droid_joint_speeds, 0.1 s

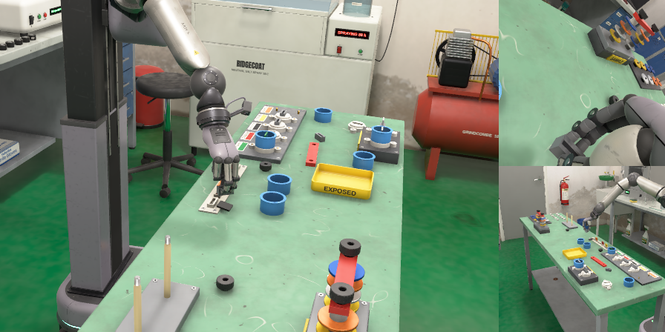R joints 150 59 -27 83 -100 -22 85, 401 -607 70, 0 0 -100, 49 -87 0, 9, tips 12 28 104, 20 49 105, 5 50 105, -9 34 50. Torso joints 818. Base. Camera 578 -1645 576, -12 91 -40, 99 16 6

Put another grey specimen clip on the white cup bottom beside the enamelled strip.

[0.23, -0.20, 0.13, 0.75, -0.81, -0.06, 0.52, 1.00, 0.000, 0.000, 0.000, 0.000, 0.000, 0.000, 0.000, 0.000, 0.000, 0.000, 0.000, 0.000, 0.000, 0.000, 0.000, 0.00]
